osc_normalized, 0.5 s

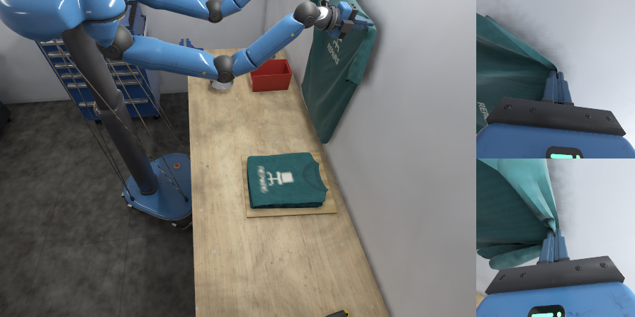R 903 -252 1544, 98 0 -17, 17 0 98, 3. L 905 169 1544, 98 -1 -18, 18 0 98, 2. Base. Camera 349 -1059 1991, 10 58 -81, 99 -14 3

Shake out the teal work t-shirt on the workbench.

[0.000, 0.000, 0.000, 0.000, 0.000, 0.000, 0.94, 0.000, 0.000, 0.000, 0.000, 0.000, 0.000, 1.00, 0.000, 0.000, 0.000]
